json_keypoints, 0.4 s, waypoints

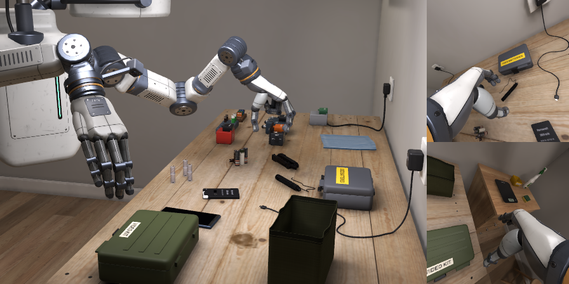R 531 13 213, 0 0 -100, 100 0 0, 96, tips 15 -12 123, 21 106 124, 4 106 125, -13 107 122, -28 104 102. L 276 546 178, -1 -1 -100, -41 -91 1, 64, tips 15 -8 124, 24 -86 125, 6 -86 125, -10 -40 66, -22 -40 59. Camera 1313 -270 504, -82 50 -27, 52 85 0
{"right": {"points": [531.0, 13.1, 333.0, 473.1, 13.0, 213.0, 589.1, 13.1, 213.0], "thumb": [14.9, -12.0, 123.1], "index": [21.1, 105.6, 124.2], "middle": [3.9, 106.3, 125.3], "ring": [-12.6, 106.7, 121.6], "little": [-28.2, 104.3, 102.2]}, "left": {"points": [277.1, 546.6, 297.6, 258.6, 507.5, 178.1, 293.3, 583.8, 177.2], "thumb": [14.9, -7.5, 124.3], "index": [23.8, -86.4, 125.4], "middle": [6.3, -86.3, 125.4], "ring": [-10.1, -40.0, 66.1], "little": [-21.6, -39.5, 59.1]}}

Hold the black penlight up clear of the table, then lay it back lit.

{"right": {"points": [531.0, 13.0, 332.9, 473.0, 13.0, 212.9, 589.0, 13.1, 212.9]}, "left": {"points": [272.6, 575.9, 269.6, 265.8, 533.5, 149.9, 276.8, 616.9, 149.2], "thumb": [15.1, -7.5, 124.3], "index": [23.8, -86.1, 125.4], "middle": [6.3, -86.4, 125.4], "ring": [-10.2, -40.1, 66.5], "little": [-21.3, -39.5, 58.8]}}
